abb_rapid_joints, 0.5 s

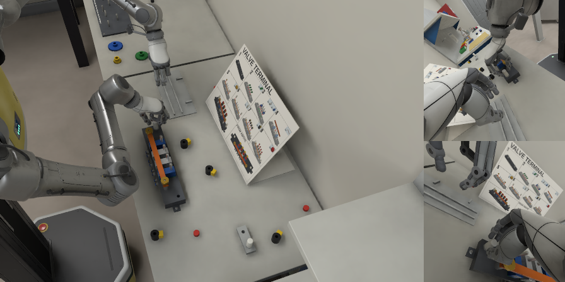R joints 42 -1 -77 89 2 -100 96, 506 154 75, 0 0 -100, 99 -17 0, 21, tips 15 31 134, 26 67 135, 7 70 135, -11 46 62. L joints 63 71 -83 102 121 -45 -67, 566 301 144, 0 0 -100, 0 100 0, 36, tips 14 -25 134, 26 -77 135, 7 -77 135, -11 -43 71. Torso joints 840. Base. Camera 380 -796 1221, 21 56 -80, 95 -32 2
T_ROB_R: MoveAbsJ [41.6,-0.6,-76.6,89.2,2.3,-99.6,95.8], vmax, fine, tool0;
T_ROB_R: g_MoveTo 21.3;
T_ROB_R: Set_thumb [15.4,31.3,133.8];
T_ROB_R: Set_index [26.4,67.4,135.3];
T_ROB_R: Set_middle [7.4,70.4,135.2];
T_ROB_R: Set_ring [-10.9,45.5,61.6];
T_ROB_L: MoveAbsJ [63.4,71.2,-83.1,101.5,120.8,-44.7,-67.2], vmax, fine, tool0;
T_ROB_L: g_MoveTo 35.8;
T_ROB_L: Set_thumb [14.4,-24.9,134.1];
T_ROB_L: Set_index [25.8,-77.0,135.0];
T_ROB_L: Set_middle [6.8,-76.9,135.2];
T_ROB_L: Set_ring [-10.8,-43.1,71.4];
Set_torso [840.4];
Set_base [0.0,0.0,0.0];

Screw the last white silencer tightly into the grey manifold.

T_ROB_R: MoveAbsJ [42.1,7.4,-71.0,102.3,4.5,-105.1,90.5], vmax, fine, tool0;
T_ROB_R: g_MoveTo 27.9;
T_ROB_R: Set_thumb [15.0,28.6,133.8];
T_ROB_R: Set_index [25.4,73.4,135.3];
T_ROB_R: Set_middle [6.4,72.4,135.3];
T_ROB_R: Set_ring [-10.9,43.1,70.8];
T_ROB_L: MoveAbsJ [63.5,71.2,-83.1,101.6,120.8,-44.7,-67.1], vmax, fine, tool0;
T_ROB_L: g_MoveTo 35.7;
T_ROB_L: Set_thumb [14.7,-24.8,134.1];
T_ROB_L: Set_middle [6.8,-77.2,135.2];
T_ROB_L: Set_ring [-10.8,-43.1,71.5];
Set_base [0.0,0.1,0.0];
